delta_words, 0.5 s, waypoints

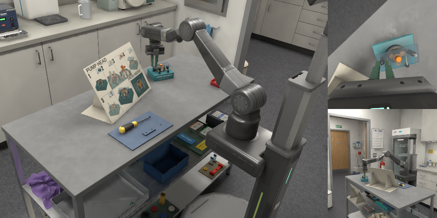R -12 807 1747, 0 100 0, 96 -1 26, 14. Base. Camera 901, 3 54 84, 100 -6 0

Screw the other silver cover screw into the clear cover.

R right 0 cw 3 close 14 B500500500
